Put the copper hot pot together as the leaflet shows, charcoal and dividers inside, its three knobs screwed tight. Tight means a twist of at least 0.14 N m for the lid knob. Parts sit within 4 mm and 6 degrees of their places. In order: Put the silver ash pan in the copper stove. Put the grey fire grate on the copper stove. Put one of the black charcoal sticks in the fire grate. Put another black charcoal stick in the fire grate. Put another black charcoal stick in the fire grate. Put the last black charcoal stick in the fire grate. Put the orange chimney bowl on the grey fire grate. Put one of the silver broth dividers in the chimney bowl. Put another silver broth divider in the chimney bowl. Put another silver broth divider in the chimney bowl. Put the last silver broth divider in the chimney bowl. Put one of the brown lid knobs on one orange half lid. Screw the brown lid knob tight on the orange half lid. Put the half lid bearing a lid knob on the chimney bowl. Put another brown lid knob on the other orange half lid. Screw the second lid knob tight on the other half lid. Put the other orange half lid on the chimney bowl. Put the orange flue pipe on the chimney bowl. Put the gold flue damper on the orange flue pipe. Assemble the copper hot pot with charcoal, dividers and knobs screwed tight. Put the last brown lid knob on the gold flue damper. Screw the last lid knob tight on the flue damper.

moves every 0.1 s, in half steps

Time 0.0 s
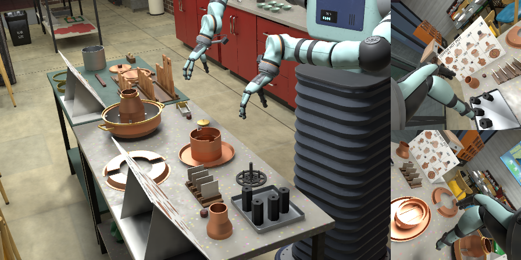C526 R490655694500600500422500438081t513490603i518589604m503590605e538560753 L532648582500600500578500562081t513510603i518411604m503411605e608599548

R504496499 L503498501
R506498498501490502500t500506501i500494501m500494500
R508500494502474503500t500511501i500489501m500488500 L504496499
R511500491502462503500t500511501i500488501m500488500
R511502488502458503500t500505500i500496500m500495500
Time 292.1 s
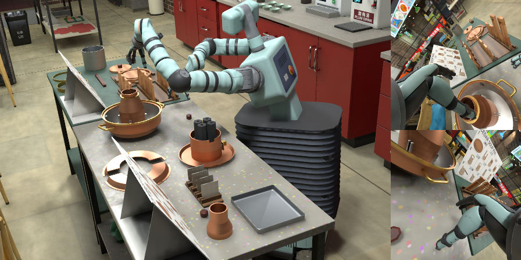C526 R464713783500600500405500533081t513489603i518589604m504590605e507672847 L426657748501600501564500423081t513511603i518411604m503410606e474655680

hold
hold
hold
hold
hold
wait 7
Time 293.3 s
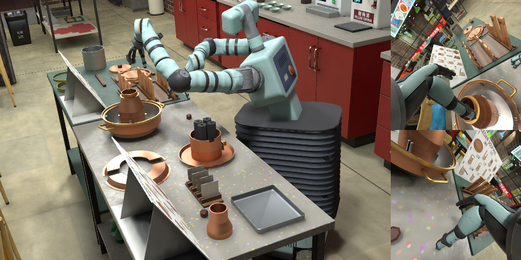C526 R464713783500600500405500533081t513489603i518589604m504590605e507672847 L426657748501600501564500423081t513511603i518411604m503410606e474655680

B496504500
B486513501
B478522501
B476524502
B482519502
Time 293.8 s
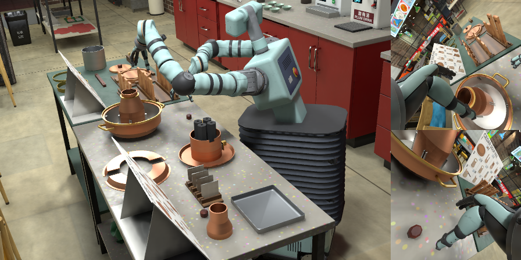C526 R469713771500600500405500532081t513489603i518589604m504590605e511671836 L431657736500600501565500424081t513511603i518411604m503410606e479655669

hold
hold
hold
hold
hold
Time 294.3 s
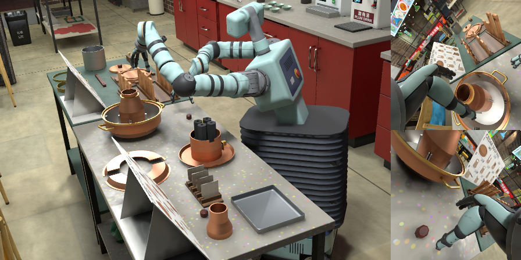C526 R469714770500600499405501532081t513489603i518589604m504590605e512672834 L430658735501600500565499424081t513511603i518411604m503410606e480655667

hold
hold
hold
hold
hold
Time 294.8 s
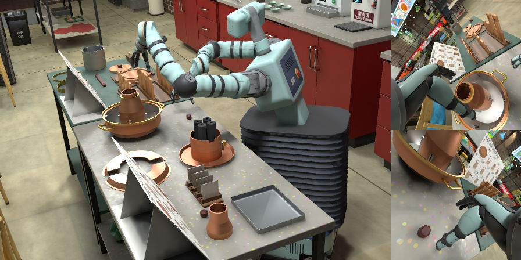C526 R469713769500600500405500532081t513489603i518589604m504590605e512672834 L431657734501600500565500424081t513511603i518411604m503410606e480655666

hold
hold
hold
B503497500
B512488500
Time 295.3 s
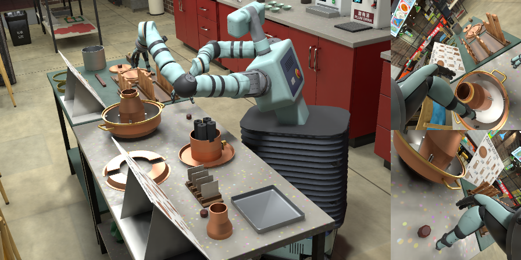C526 R469713769500600500405500532081t513489603i518589604m504590605e512672834 L431657734500600501565500424081t513511603i518411604m503410606e479655667

B521479500
B525476500
B521480500
B511489500
hold
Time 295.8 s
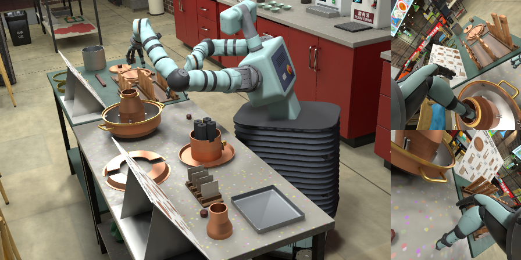C526 R463714784501600499405501532081t513489603i518589604m504590605e506672847 L424658750501600500565499424081t513511603i518411604m503410606e474655680

hold
hold
hold
hold
hold
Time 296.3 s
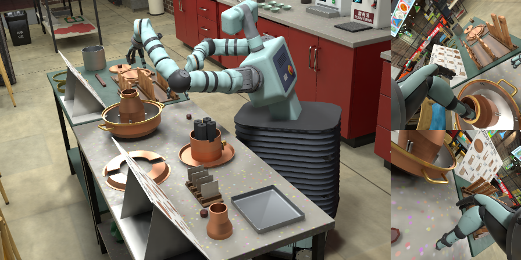C526 R464713783500600500405500532081t513489603i518589604m504590605e506672847 L425658748501600500565500424081t513511603i518411604m503410606e474655680

hold
hold
hold
hold
hold
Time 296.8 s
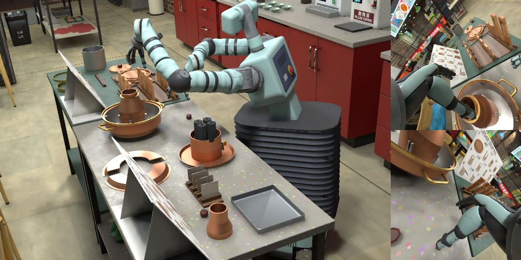C526 R464713782500600500405500532081t513489603i518589604m504590605e506672847 L425657747501600501565500424081t513511603i518411604m503410606e474655680

hold
hold
hold
hold
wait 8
B499501500
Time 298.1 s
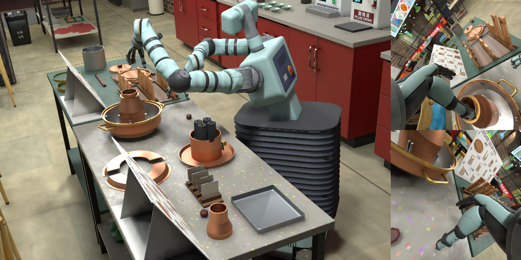C526 R464713782500600500405500532081t513489603i518589604m504590605e506672847 L425657747501600501565500424081t513511603i518411604m503410606e474655680

B493508499
B483519498
B476526498
B477525499
B485517499
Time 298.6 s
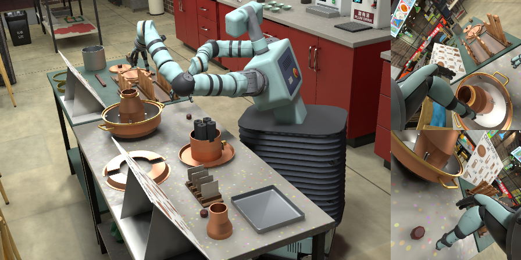C526 R469712769500600500405500532081t513489603i518589604m504590605e511671835 L430657734500600501564501423081t513511603i518411604m503410606e478655668

hold
hold
hold
hold
hold
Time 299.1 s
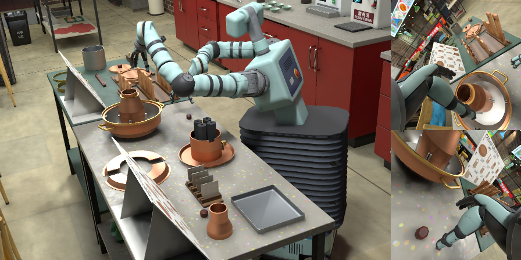C526 R469713770500600499406500533081t513489603i518589604m504590605e512672834 L430657735501600500564500423081t513511603i518411604m503410606e479655666

hold
hold
hold
hold
hold
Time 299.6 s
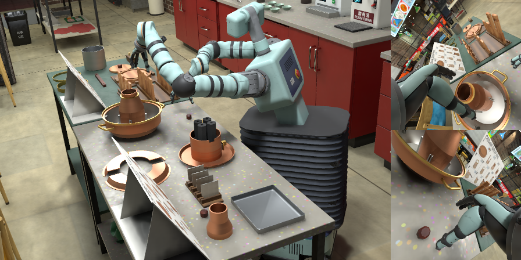C526 R469713769500600500405500533081t513489603i518589604m504590605e512672833 L430657734501600500564500423081t513511603i518411604m503410606e479655666

hold
hold
B501499500
B506493501
B515482501
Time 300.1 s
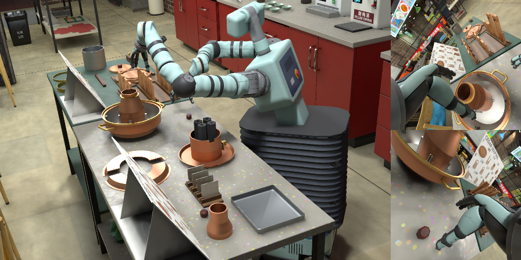C526 R469713769500600500405500533081t513489603i518589604m504590605e511672835 L430657734500600501564500423081t513511603i518411604m503410606e478655668

B522474502
B522474502
B515481501
hold
hold
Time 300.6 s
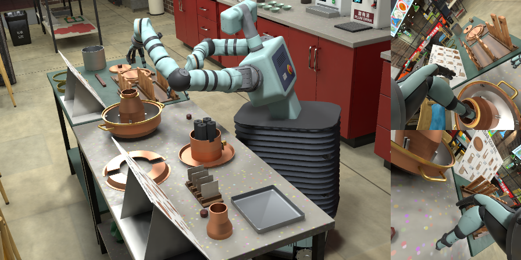C526 R464714785500600499405501532081t513489603i518589604m504590605e507671847 L425658750501600500565499424081t513511603i518411604m503410606e475655680

hold
hold
hold
hold
hold
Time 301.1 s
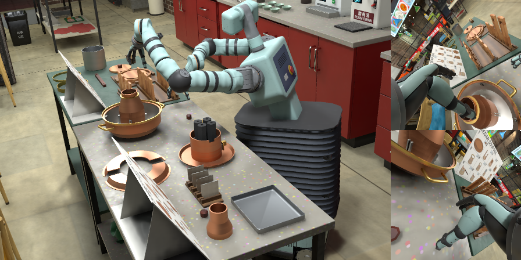C526 R464713783500600500405500532081t513489603i518589604m504590605e507672848 L426658748501600500565500424081t513511603i518411604m503410606e475655680

hold
hold
hold
hold
hold
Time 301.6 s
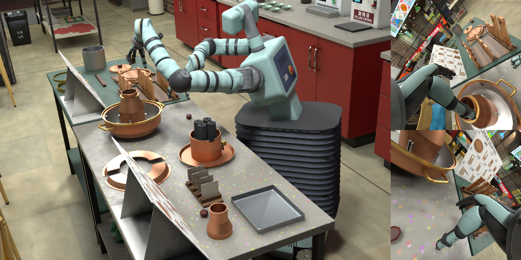C526 R465713783500600500405500532081t513489603i518589604m504590605e507672847 L426657748501600500565500424081t513511603i518411604m503410606e475655680

hold
hold
hold
hold
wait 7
B498502500
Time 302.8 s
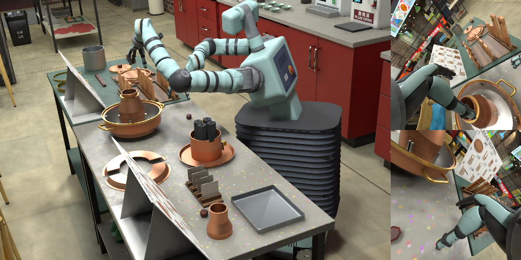C526 R465713783500600500405500532081t513489603i518589604m504590605e507672847 L426657748501600501565500424081t513511603i518411604m503410606e475655680

B491510500
B482520500
B476525500
B478523500
B487514500
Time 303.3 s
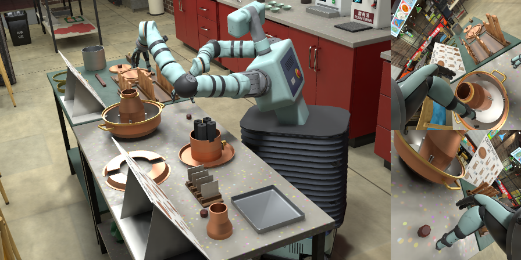C526 R470712767500600501405499532081t513489603i518589604m504590605e512671835 L432657732500600501565501424081t513511603i518411604m503410606e480655667

hold
hold
hold
hold
hold
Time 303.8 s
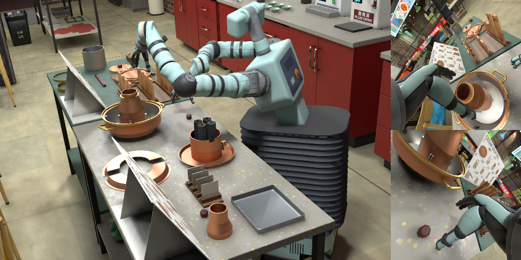C526 R469713769500600500405500532081t513489603i518589604m504590605e512672833 L431657734501600500565500424081t513511603i518411604m503410606e480655666

hold
hold
hold
hold
hold
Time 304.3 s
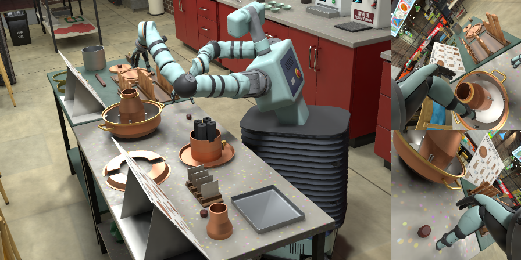C526 R470713769500600500405500532081t513489603i518589604m504590605e512672833 L431657734501600500565500424081t513511603i518411604m503410606e480655666

hold
hold
hold
B506494500
B516484500
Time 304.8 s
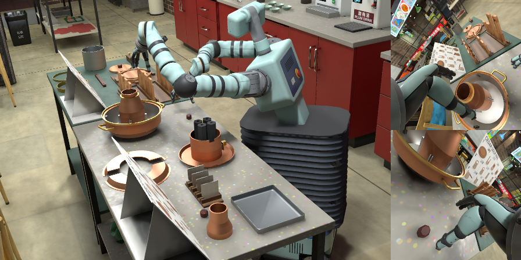C526 R469713770500600501405500532081t513489603i518589604m504590605e512672835 L431657735500600501565501424081t513511603i518411604m503410606e479655668

B524477499
B525476499
B519483500
hold
hold
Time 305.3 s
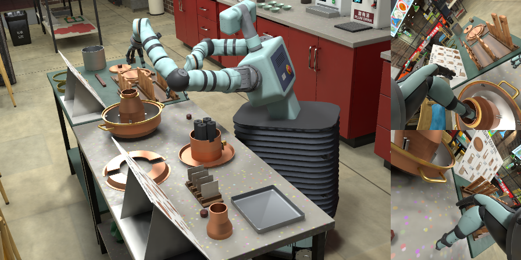C526 R463713784500600499405500532081t513489603i518589604m504590605e506671847 L424657749501600500564500424081t513511603i518411604m503410606e474655680

hold
hold
hold
hold
hold
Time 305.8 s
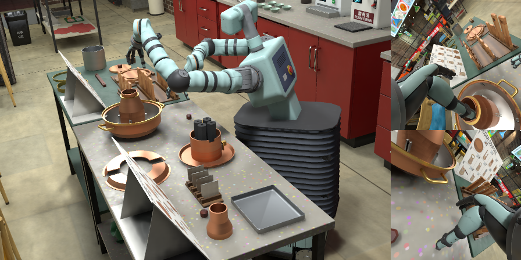C526 R463714783500600500405500532081t513489603i518589604m504590605e506672847 L425658748501600500564500424081t513511603i518411604m503410606e474655680

hold
hold
hold
hold
hold
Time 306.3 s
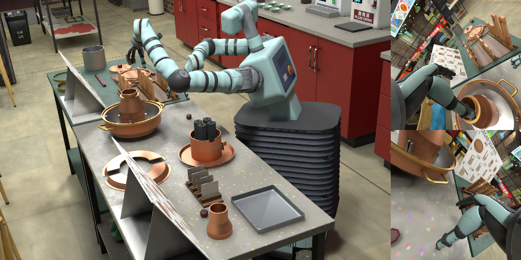C526 R464713782500600500405500532081t513489603i518589604m504590605e506672847 L425657748501600500565500424081t513511603i518411604m503410606e474655680

hold
hold
hold
hold
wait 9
B498503500
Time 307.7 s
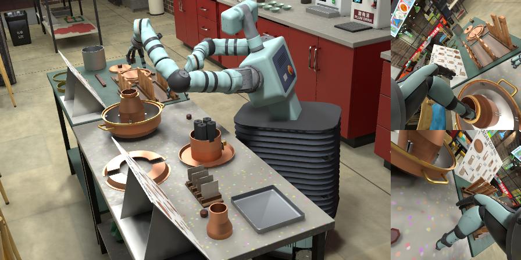C526 R464713782500600500405500532081t513489603i518589604m504590605e506672847 L425657747501600501565500424081t513511603i518411604m503410606e474655680

B490511500
B480521501
B476525501
B480522501
B489512501
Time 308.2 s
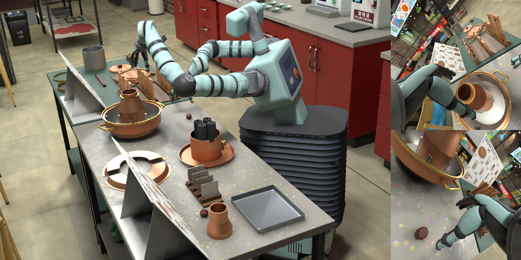C526 R469712768500600501405499532081t513489603i518589604m504590605e510671834 L431656732500600501565501424081t513511603i518411604m503410606e479655666

hold
hold
hold
hold
hold
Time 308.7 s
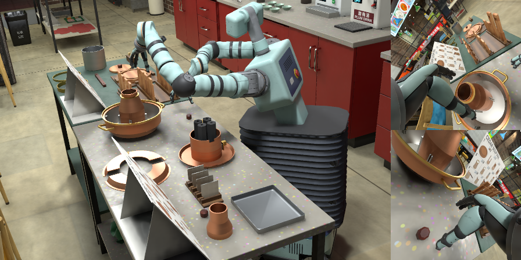C526 R469713769500600500405500532081t513489603i518589604m504590605e511672833 L430657734501600500565500424081t513511603i518411604m503410606e479655666

hold
hold
hold
hold
hold
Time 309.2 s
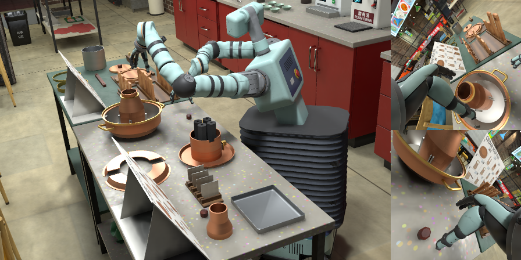C526 R469713768500600500405500532081t513489603i518589604m504590605e511672833 L430657733501600500565500424081t513511603i518411604m503410606e479655666

hold
hold
B501498500
B508491500
B518480500
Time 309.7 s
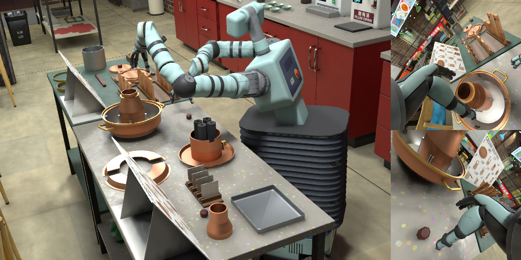C526 R468713769500600500405500532081t513489603i518589604m504590605e510672835 L430657734500600501565501424081t513511603i518411604m503410606e478655668

B523473500
B522474500
B515483499
hold
hold
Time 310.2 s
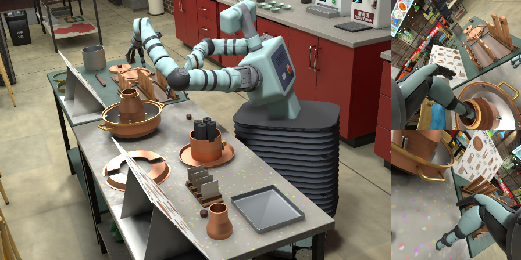C526 R463714786500600499405501532081t513489603i518589604m504590605e506671848 L424658751501600500565499424081t513511603i518411604m503410606e474655681

hold
hold
hold
hold
hold
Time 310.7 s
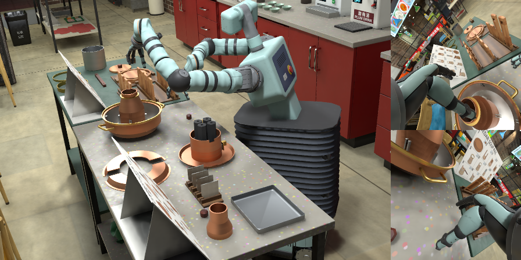C526 R463713784500600500405500532081t513489603i518589604m504590605e506672848 L425658749501600500565500424081t513511603i518411604m503410606e474655681

hold
hold
hold
hold
hold
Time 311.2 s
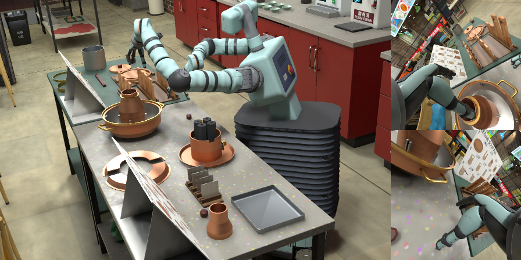C526 R464713783500600500405500532081t513489603i518589604m504590605e506672848 L425657748501600500565500424081t513511603i518411604m503410606e474655681

hold
hold
hold
hold
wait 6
B499501500
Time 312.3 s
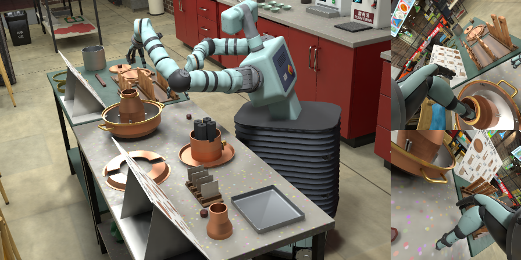C526 R464713783500600500405500532081t513489603i518589604m504590605e506672848 L425657748501600501565500424081t513511603i518411604m503410606e474655681

B494507500
B484518500
B477526499
B476526499
B482520500
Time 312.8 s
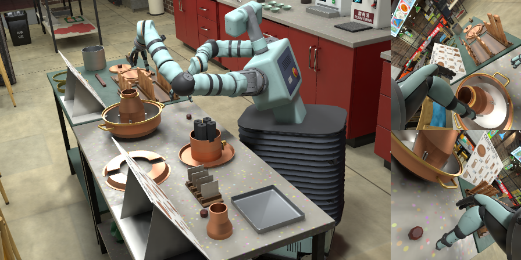C526 R469713770500600500405500532081t513489603i518589604m504590605e511671836 L430657735500600501565501424081t513511603i518411604m503410606e479655668

hold
hold
hold
hold
hold
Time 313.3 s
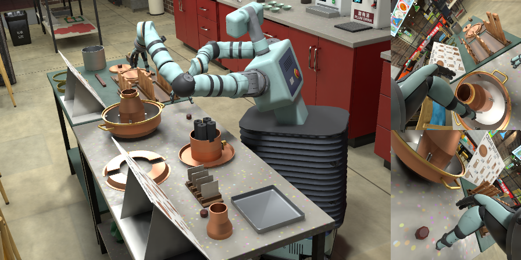C526 R468714770500600499405501532081t513489603i518589604m504590605e511672833 L430658735501600500564499424081t513511603i518411604m503410606e479655666

hold
hold
hold
hold
hold
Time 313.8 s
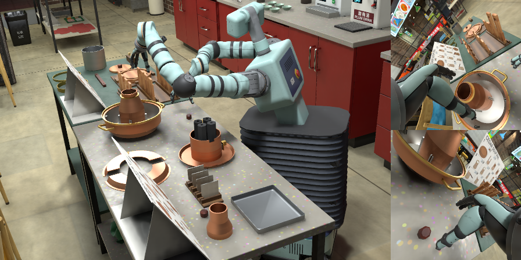C526 R469713769500600500405500532081t513489603i518589604m504590605e511672833 L430657734501600500565500424081t513511603i518411604m503410606e479655666

hold
hold
hold
B502498500
B511489500
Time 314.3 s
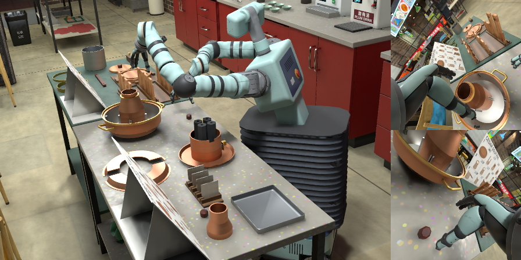C526 R469713768500600500405500532081t513489603i518589604m504590605e511672834 L430657734501600501565500424081t513511603i518411604m503410606e479655666

B521480500
B525475500
B522478499
B513488499
hold
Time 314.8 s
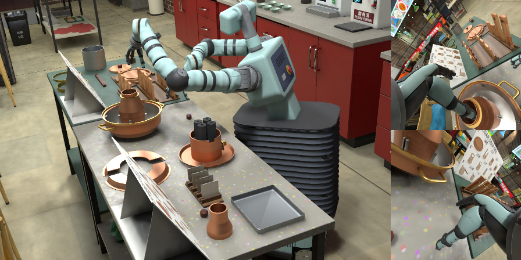C526 R462714785501600499405501532081t513489603i518589604m504590605e506672847 L423658750501600499564499423081t513511603i518411604m503410606e473655680

hold
hold
hold
hold
R501498504
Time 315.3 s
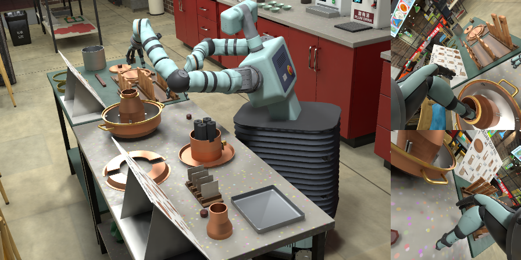C526 R463713783500600500405500532081t513489603i518589604m504590605e506672847 L424658748501600500564500423081t513511603i518411604m503410606e473655680

hold
hold
hold
hold
hold
